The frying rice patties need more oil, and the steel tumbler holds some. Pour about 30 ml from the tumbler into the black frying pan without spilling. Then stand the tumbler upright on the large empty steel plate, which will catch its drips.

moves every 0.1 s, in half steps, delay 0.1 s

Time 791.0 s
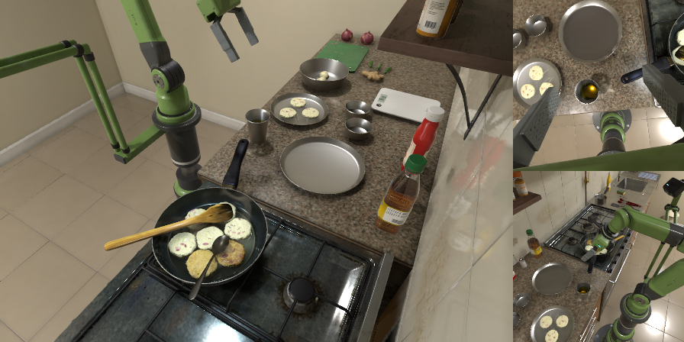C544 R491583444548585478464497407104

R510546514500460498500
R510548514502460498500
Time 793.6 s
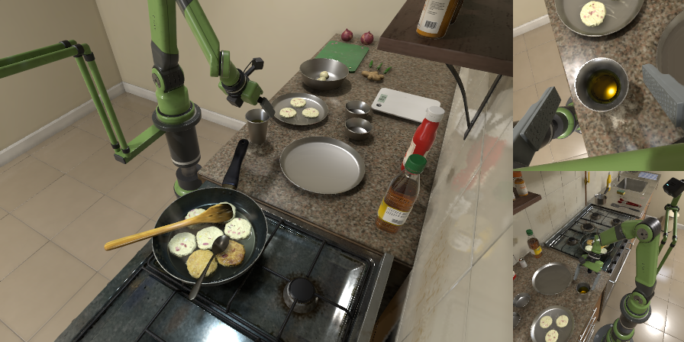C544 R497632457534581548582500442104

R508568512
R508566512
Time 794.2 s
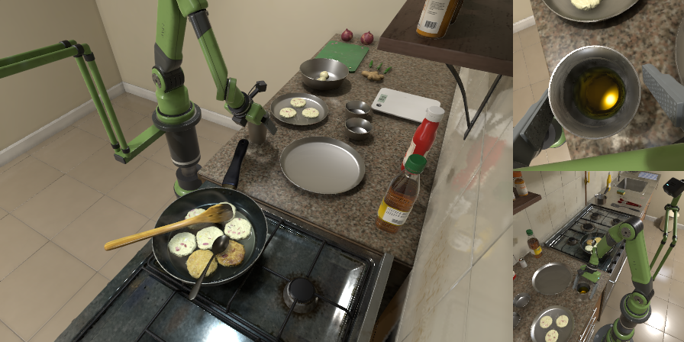C544 R499650460534581548582500442104

hold
R500504500
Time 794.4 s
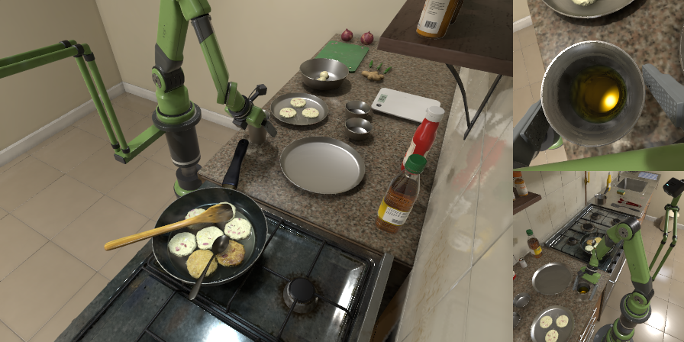C544 R499653460534581548582500442104

hold
R500500500500500500460
R500500500500500500460
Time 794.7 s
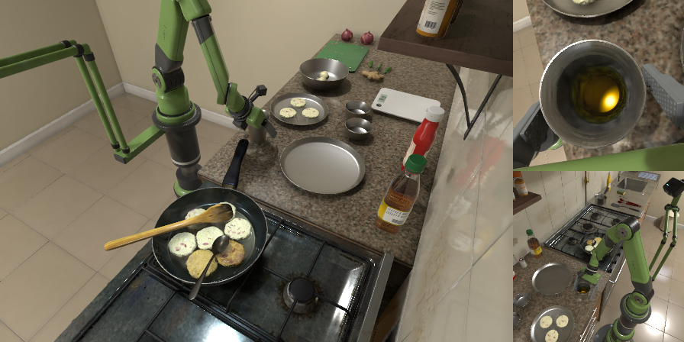C544 R499653460534581548582500442104

R500500500500500500460
R500500500500500500460
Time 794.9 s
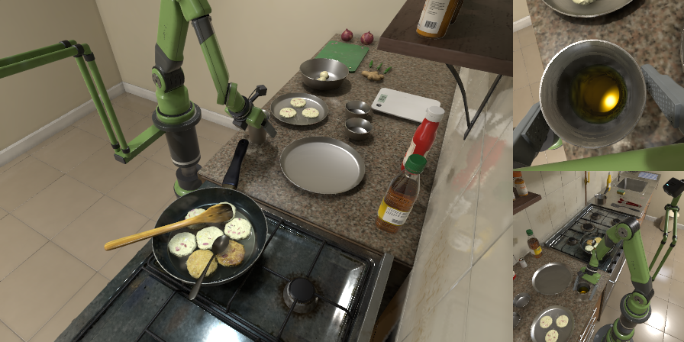C544 R499653460534581548582500442096

R500500500500500500464
hold
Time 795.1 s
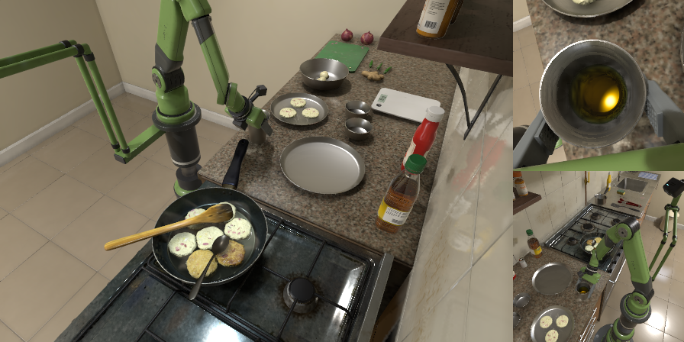C544 R499653460534581548582500442069

hold
hold
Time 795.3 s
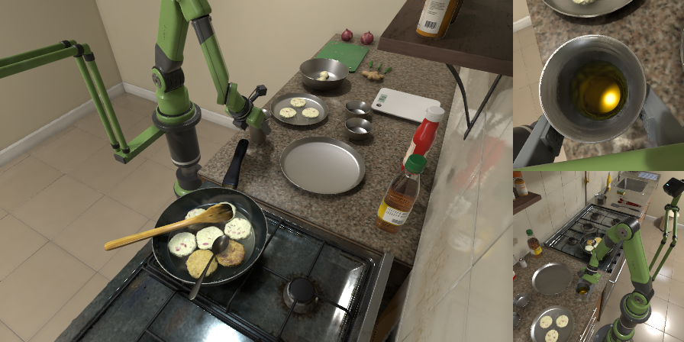C544 R499653460534581548582500442064

hold
hold
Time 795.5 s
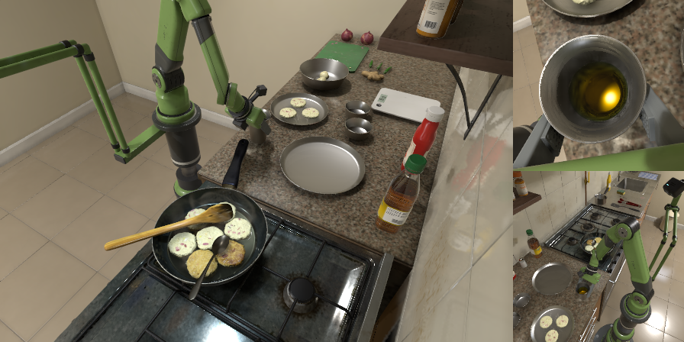C544 R499653460534581548582500442064

R500488500
R500472500
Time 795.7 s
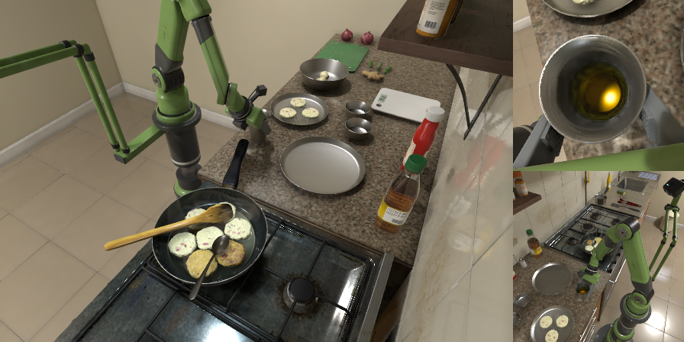C544 R499653460534581548582500442064

R500450498
R501432492500502500500
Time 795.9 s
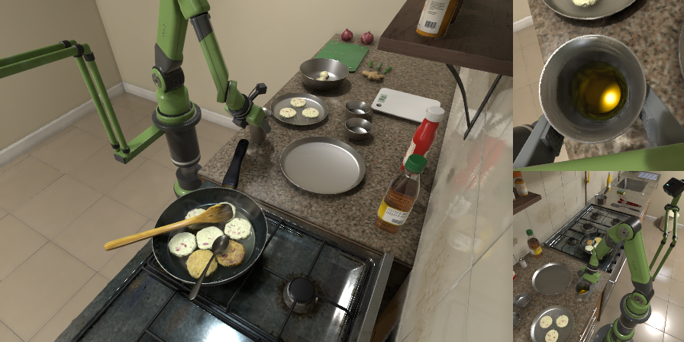C544 R499651460534581548582500442064

R501416482502508498500
R501406468505516497500
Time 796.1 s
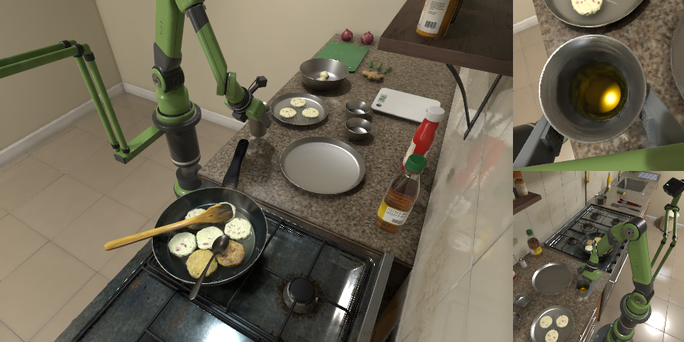C544 R499644459534581548581500442064

R499410447505522497500
R498422429505526497500
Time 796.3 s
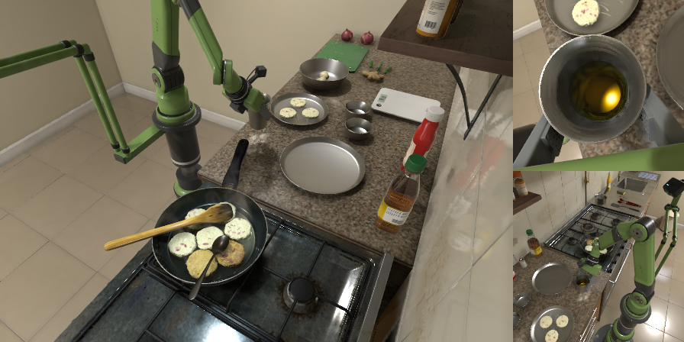C544 R500634456537580547578500438064

R497440412502528498500
R497456400502528498500
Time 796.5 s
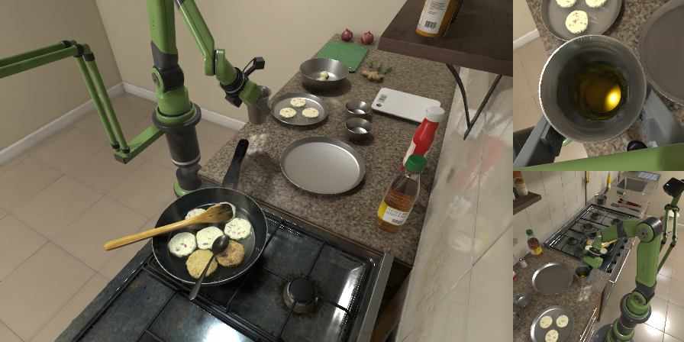C544 R499626449542579544572500431064

R496470392500526500500
R494480390500524500500
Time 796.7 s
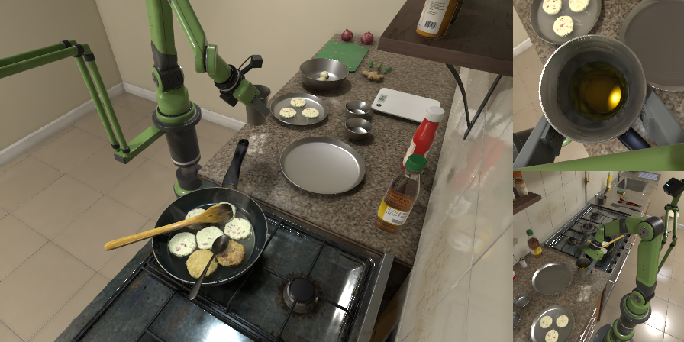C544 R499620436548578539563501422064

R494490390496522499500
R497494388494520497500
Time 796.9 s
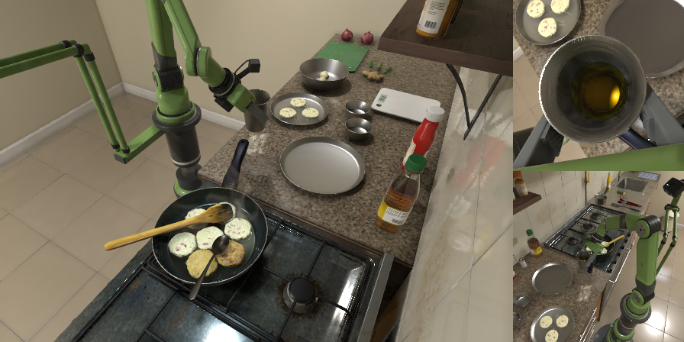C544 R498619425551579535557501418064

R497500386490520496500
R496504382485520495500
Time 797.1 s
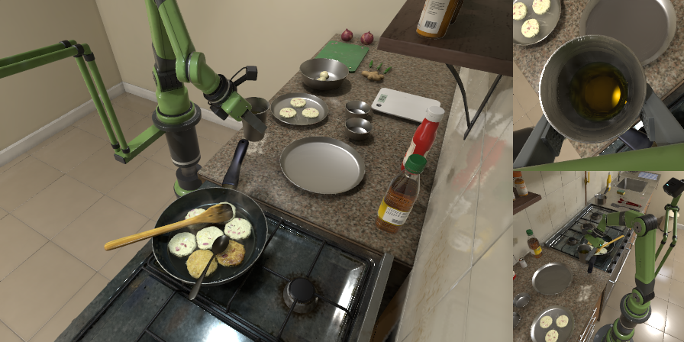C544 R498618417553579531552499415064

R495506384481518495500
R496508380479518494500
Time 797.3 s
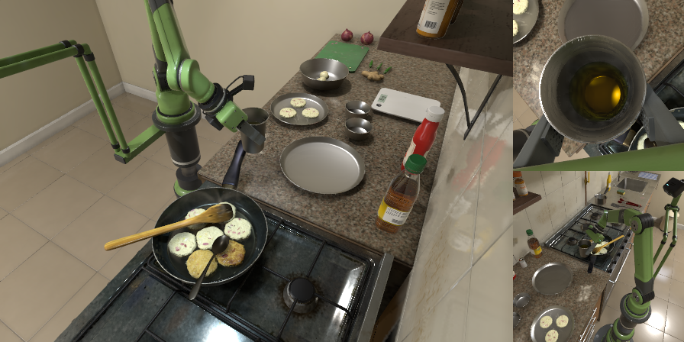C544 R497619405556579524546495411064

R496510382477518494500
R496512382475518494500
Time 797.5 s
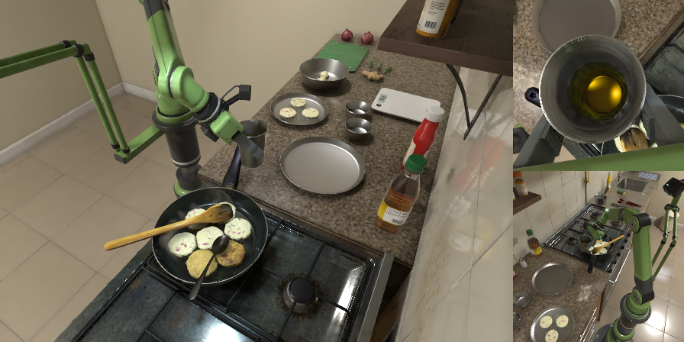C544 R497619392559580515540488409064

R494514381472518495500
R494516381470518495500
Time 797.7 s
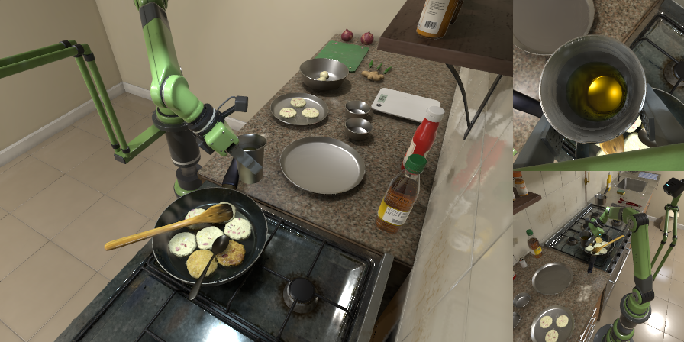C544 R496621380561579505534479408064

R494516379468518497500
R494516381468518497500
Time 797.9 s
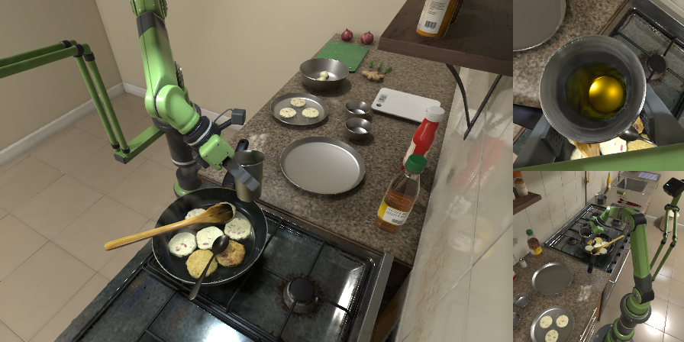C544 R495622368562578493528470409064

R493516387468516499500
R489516395468516499500
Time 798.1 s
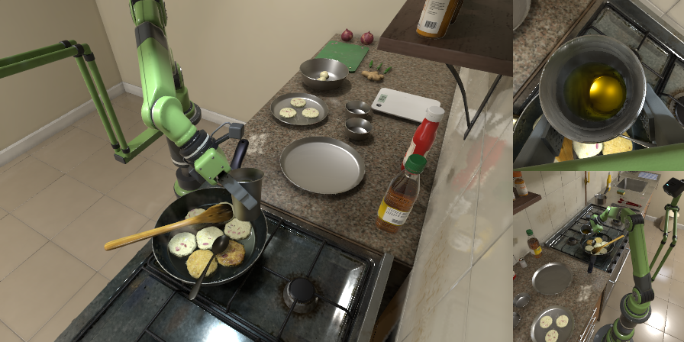C544 R495624356562576482523460411064

R490512413469514501500
R493510432473512502500
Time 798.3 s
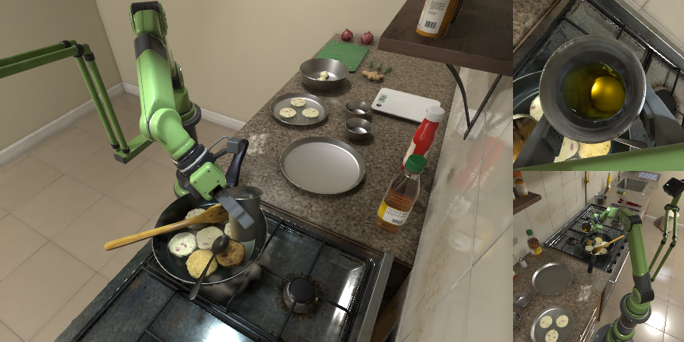C544 R494626345561573470518451415064

R498506453482510501500
R499506467488506500500
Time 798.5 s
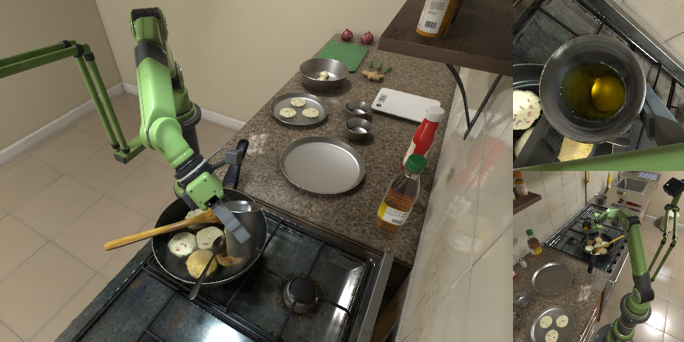C544 R493627338559570461514443419064

R499502484
hold
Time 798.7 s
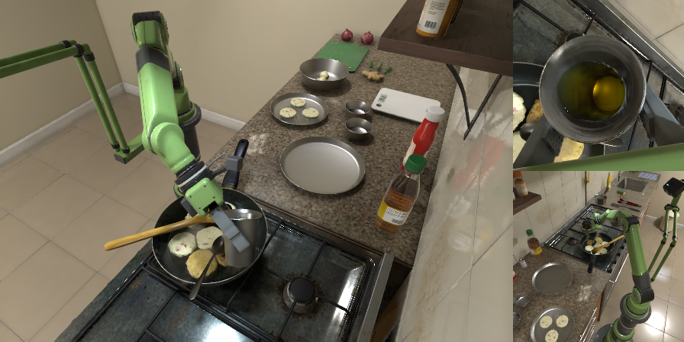C544 R493628334558569456512440421064

R500498500498500500500
hold
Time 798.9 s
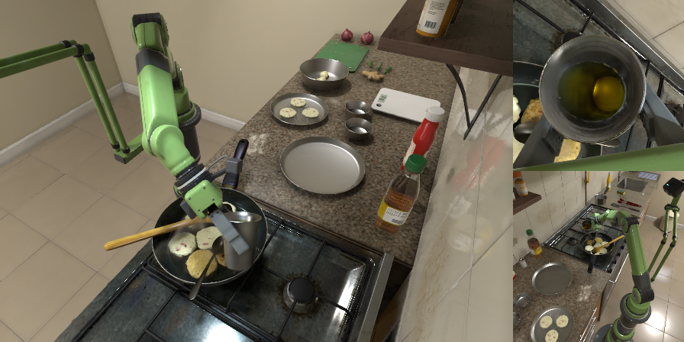C544 R492628334558568456512439422064

hold
hold
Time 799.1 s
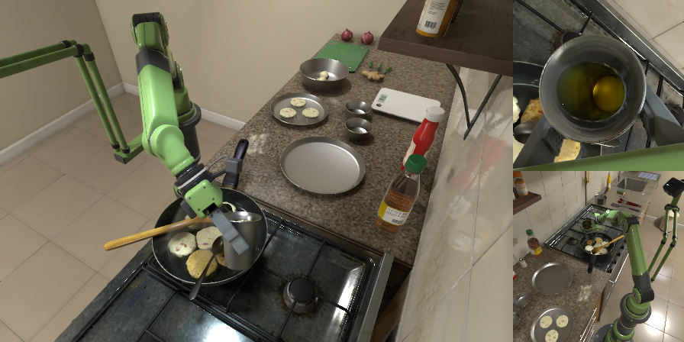C544 R492628334558568455512438422064

hold
hold
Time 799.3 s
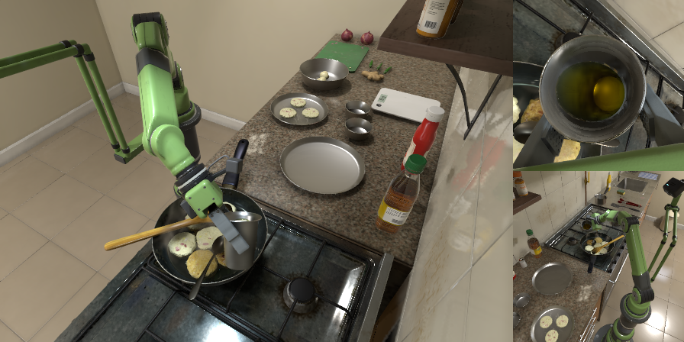C544 R493628334558568455512438422064

hold
hold
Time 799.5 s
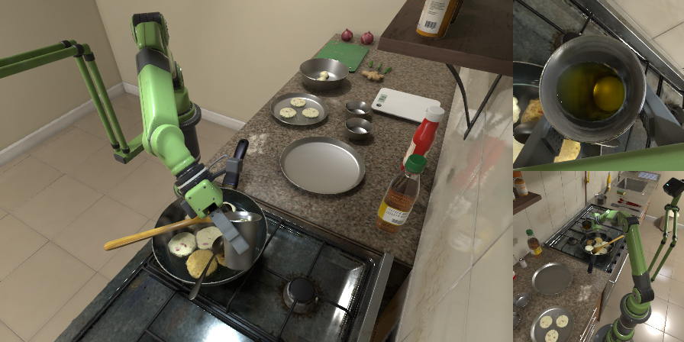C544 R493628334558568455512438422064

hold
R500500500490500500500
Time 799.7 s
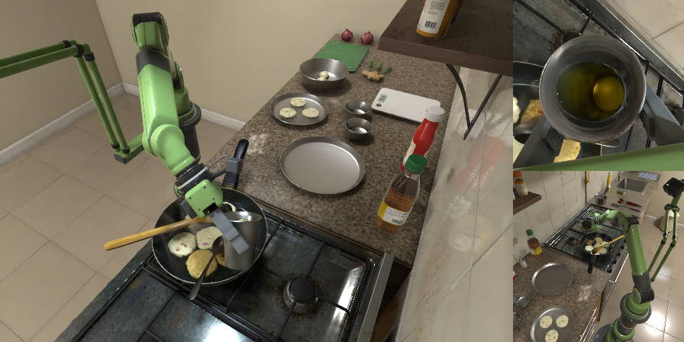C544 R493628334558568455512438422064

R500500500482500501500
R497500504477500502500
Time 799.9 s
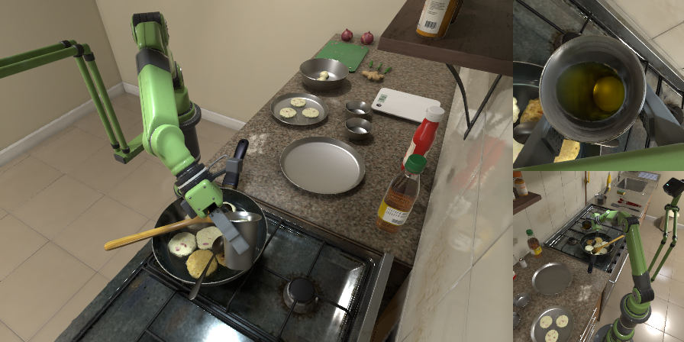C544 R493628334558567454512437424064

R495500503477500502500
R495500505480500501500
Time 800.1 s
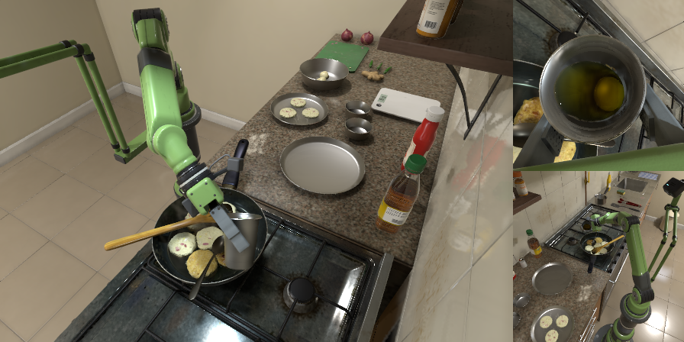C544 R493628334558563448513431429064

R495502507482500501500
R495500505484500501500
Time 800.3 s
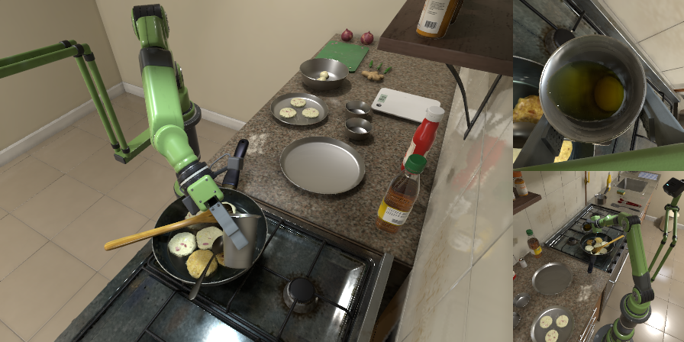C544 R492628334558559444513426434064

R497502504486500502500
R500500502488500502500
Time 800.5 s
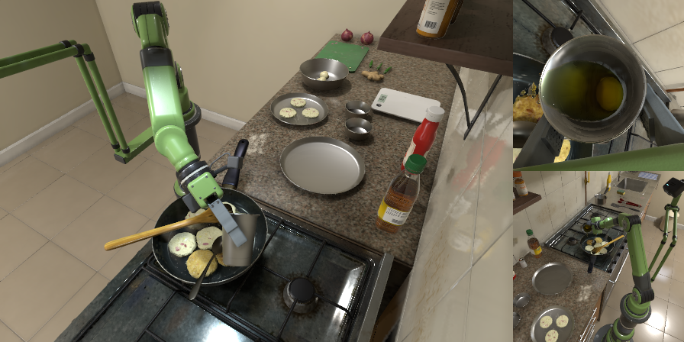C544 R491628335557556440513422439064

R500500500490500500500
R500500500494500501500
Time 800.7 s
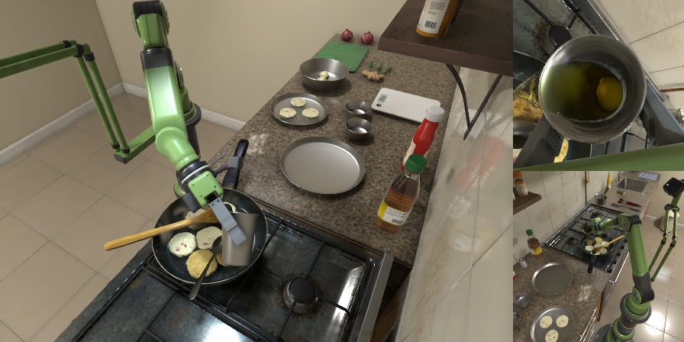C544 R491629335557554438514419442064

R500500500496500499500
hold
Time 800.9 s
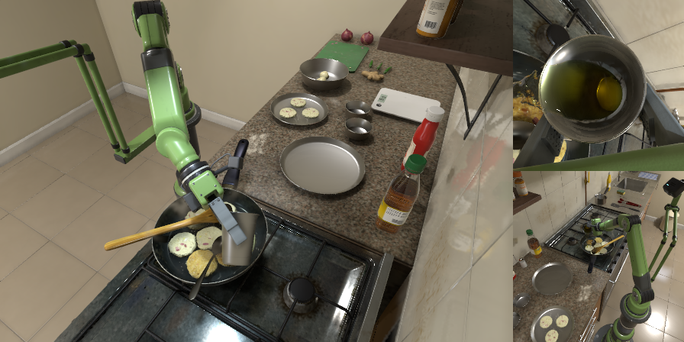C544 R491629335557552436514418445064

hold
hold
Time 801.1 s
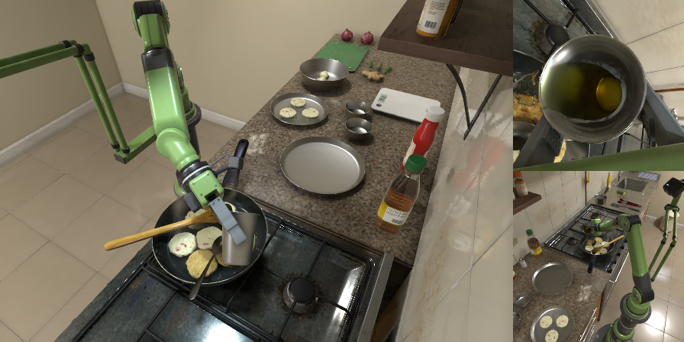C544 R491629335557552436514417445064

hold
hold
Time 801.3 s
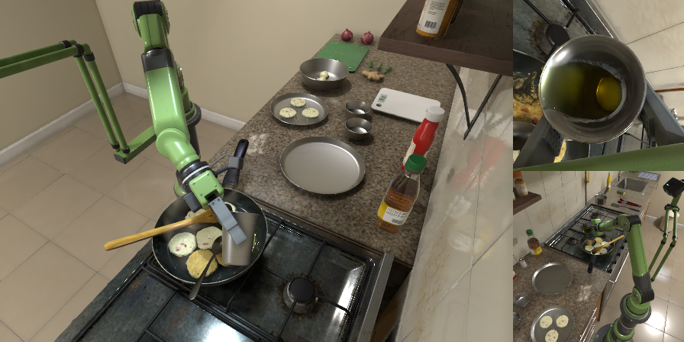C544 R491629335557552436514417445064

hold
hold
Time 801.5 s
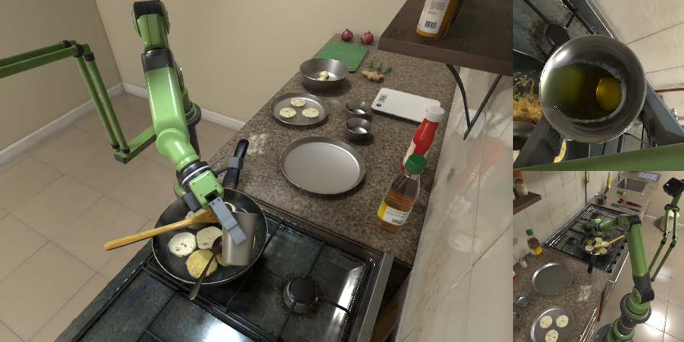C544 R491629335557552436513417445064

hold
hold
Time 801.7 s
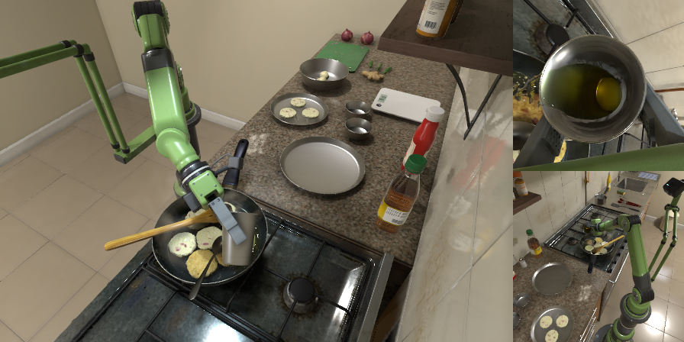C544 R491629335557552436513417445064

hold
R500498500502500500500
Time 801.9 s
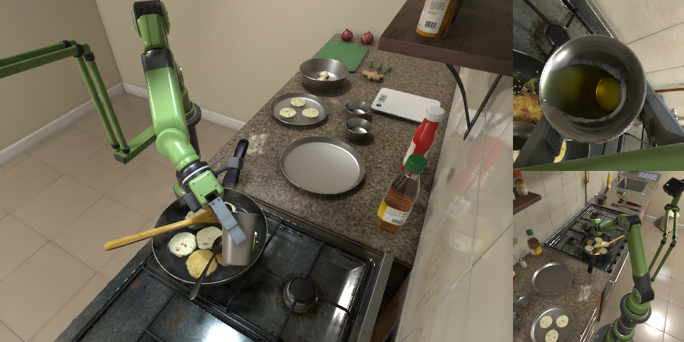C544 R491629335557552436513417445064

R500498500506500499500
R500496500512500498500
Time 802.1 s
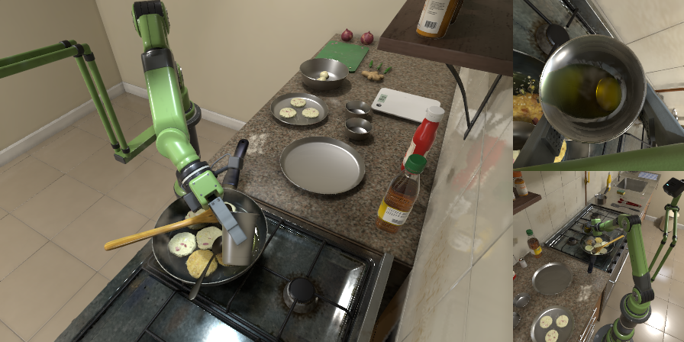C544 R491629335557552436514418445064

R500496502518500499500
R500496502520500499500
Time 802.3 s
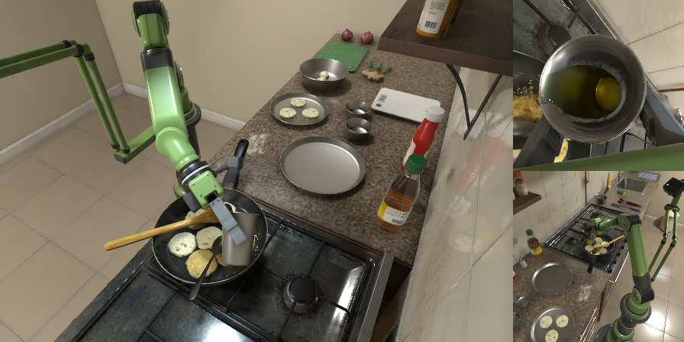C544 R491629335557554439513420441064

R500498500518500499500
R498498500514500498500
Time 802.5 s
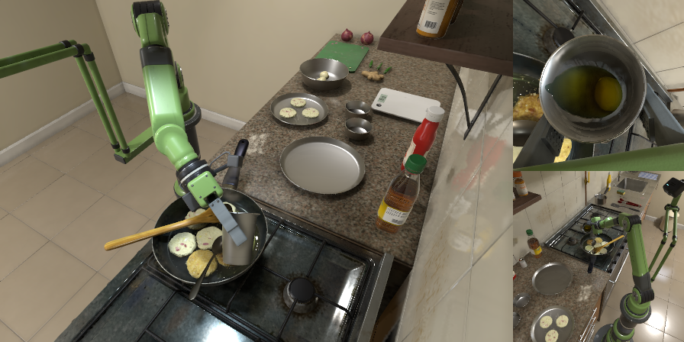C544 R492628335557559443513425436064

R498498500511500498500
R500500502
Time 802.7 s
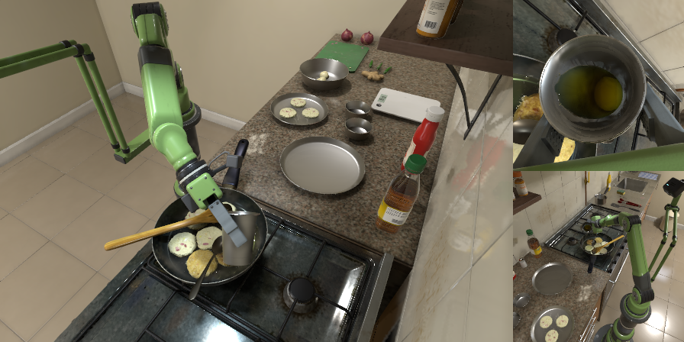C544 R491628335557562446513428432064

R500500500502502500500
hold
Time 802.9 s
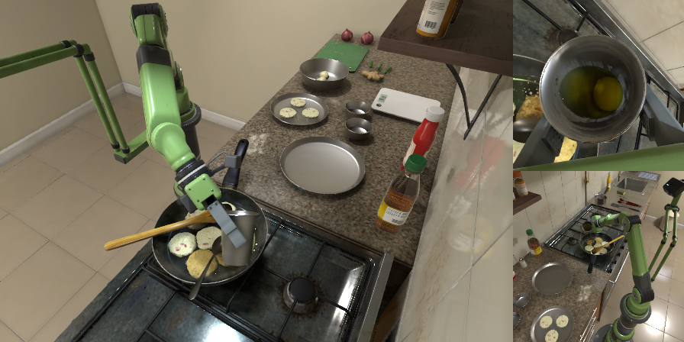C544 R491628335558563448513430430064

R500498500500500500500
hold
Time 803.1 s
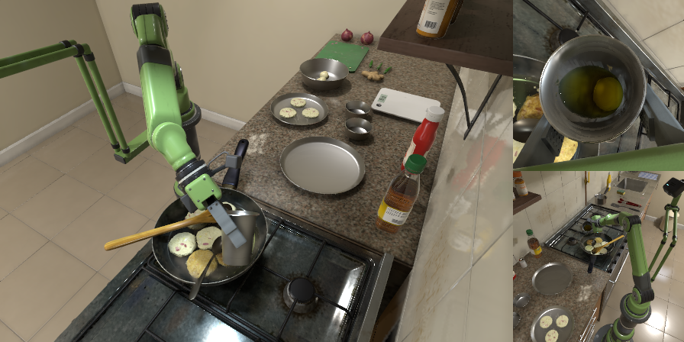C544 R491628335557563447512430430064

hold
hold
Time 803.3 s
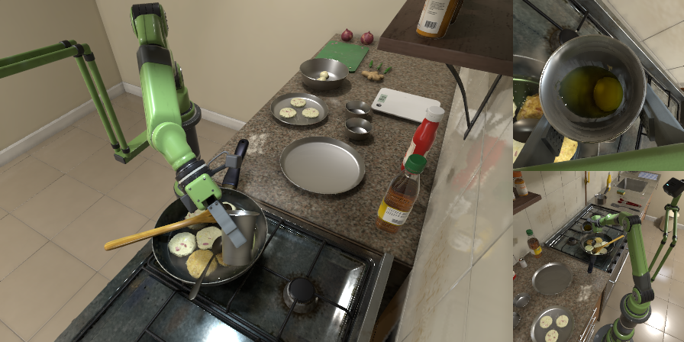C544 R491628335557563448513430430064

hold
hold
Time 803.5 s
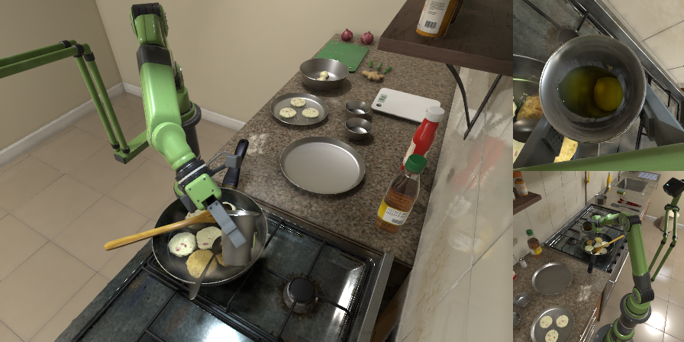C544 R491628335557563448512430430064

hold
hold
